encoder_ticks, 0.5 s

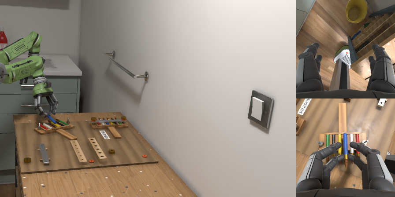R joints -49 6 70 19 98 136 -31, 459 56 79, 22 -49 -84, -91 -41 0, 20, tips 18 -18 146, 18 18 147, -18 11 146, -18 -10 145. L joints 35 -17 86 43 120 147 -142, 422 440 125, 0 0 -100, 68 -73 0, 126, tips 18 74 147, 18 -74 147, -18 -74 147, -18 74 147. Torso joints 726. Base. Camera 226 -1740 701, 37 89 -27, 93 -36 9
1486,2113,2840,2262,3167,3597,1691,20,18,-18,146,18,18,147,-18,11,146,-18,-10,145,2451,1856,3025,2543,3418,3724,433,126,18,74,147,18,-74,147,-18,-74,147,-18,74,147,726,0,0,2048

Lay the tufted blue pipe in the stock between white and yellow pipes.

1490,2127,2788,2276,3188,3574,1726,20,19,-18,147,18,18,147,-18,-9,136,-18,10,135,2451,1855,3026,2543,3418,3724,433,126,18,74,147,18,-74,147,-18,-74,147,-18,74,147,726,0,0,2048
